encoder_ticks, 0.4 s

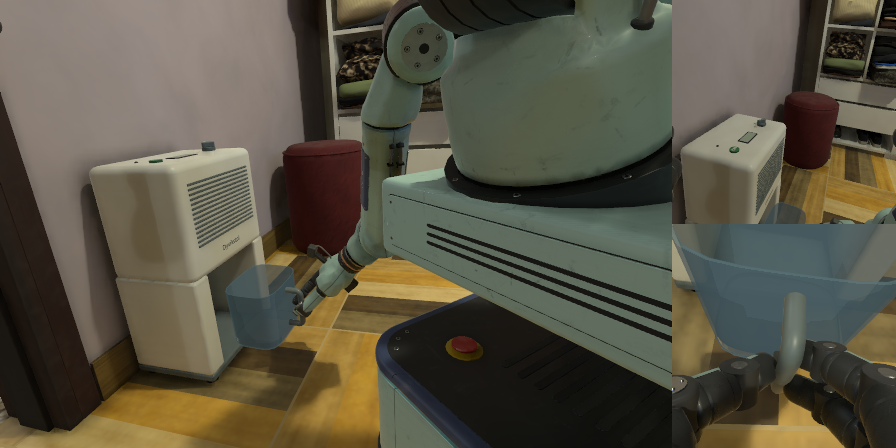R joints -54 105 -33 88 164 45 -80, 603 194 141, 57 42 -70, 68 -73 12, 2, tips 0 -16 176, 15 7 178, -15 11 177. L joints 82 6 0 126 30 115 -92, 356 498 713, 88 -48 -7, -46 -87 16, 152, tips 0 92 177, 15 -91 178, -15 -91 178. Torso joints 77. Camera -120 468 579, 84 -44 -30, -48 -87 -7
1434,3237,1670,3047,3910,2557,1143,2,0,-16,176,15,7,178,-15,11,177,2983,2118,2053,3487,2393,3352,998,152,0,92,177,15,-91,178,-15,-91,178,77

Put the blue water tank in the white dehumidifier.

1460,3292,1635,2837,3914,2392,1258,0,0,4,167,15,-7,170,-15,-7,170,2984,2116,2053,3487,2392,3353,1000,152,0,92,177,15,-91,178,-15,-91,178,75
